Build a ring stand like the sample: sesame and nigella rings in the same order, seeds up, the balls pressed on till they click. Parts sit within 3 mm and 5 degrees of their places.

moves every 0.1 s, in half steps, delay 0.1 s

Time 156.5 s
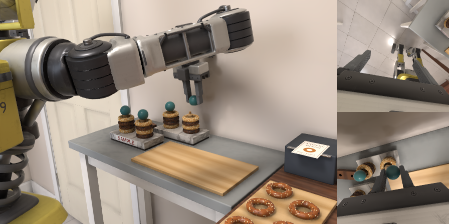C516 R521565498510599510571500429034e537508425 L382527501500600500592500461110e317475468

hold
R500500500
hold
R500504500
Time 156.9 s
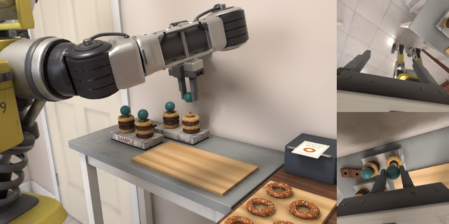C516 R520565500510599510571500429034e537508426 L382527501500600500592500461110e317475468

R500522500
R501540498
R503538499
R502526501
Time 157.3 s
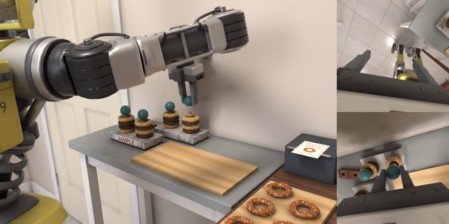C516 R520570500510599510571500430034e537510426 L382527501500600500592500461110e317475468

R500518500
R500516500
R500516500
R500516500
